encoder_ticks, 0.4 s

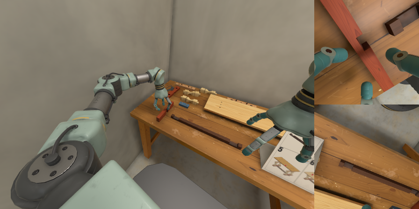R joints 104 30 -80 107 -119 128 125, 439 -109 273, 0 0 -100, 0 100 0, 142, tips 0 -82 147, 71 41 147, -71 41 147. L joints 84 51 -88 71 -111 97 -97, 572 363 74, 1 -21 -98, 6 -98 21, 58, tips 0 37 147, 32 -19 147, -32 -18 147. Torso joints 332. Base. Head 37 40. Camera 94 53 577, 61 46 -65, 61 -79 0
3234,2384,1139,3266,698,3506,3469,142,0,-82,147,71,41,147,-71,41,147,3000,2623,1046,2856,781,3150,945,58,0,37,147,32,-19,147,-32,-18,147,332,0,0,2048,2474,2503

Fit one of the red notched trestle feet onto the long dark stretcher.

3234,2384,1139,3266,698,3506,3469,142,0,-82,147,71,41,147,-71,41,147,2954,2613,1052,2836,785,3103,949,58,0,37,147,31,-18,146,-32,-18,146,332,0,0,2048,2473,2503
